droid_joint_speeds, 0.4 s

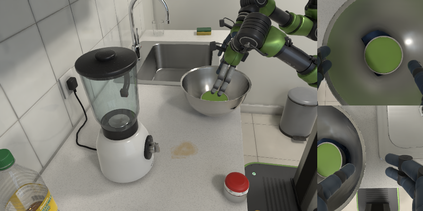R joints -25 -17 138 30 -81 111, 395 -31 331, 44 7 -90, 3 -100 -7, 45, tips 0 -32 145, 12 30 147, -12 30 147. L joints 3 -15 138 44 -100 95, 410 156 327, 37 -4 -93, -2 -100 3, 116, tips 0 67 145, 12 -66 147, -12 -66 146. Torso joints 749. Camera 422 945 784, 21 -78 -58, -98 -21 -7

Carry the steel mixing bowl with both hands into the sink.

[-0.07, 0.03, -0.03, -0.04, 0.03, 0.05, 0.64, 0.000, 0.000, 0.000, 0.000, 0.000, 0.000, 0.000, 0.000, 0.000, 0.63, -0.05, -0.06, 0.30, -0.26, -0.47, 0.08, 0.000, 0.000, 0.000, 0.000, 0.000, 0.000, 0.000, 0.000, 0.000, 0.000]
